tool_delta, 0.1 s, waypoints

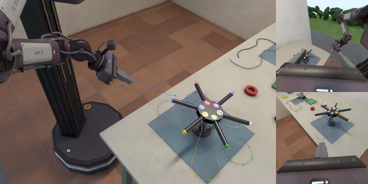R -8 537 546, 77 64 4, 6 -1 -100, 0. L 180 237 777, -30 36 -88, -94 3 33, 110. Camera 1547, 4 74 67, 100 -5 0

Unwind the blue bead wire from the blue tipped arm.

R480545497499496502501 L500500499
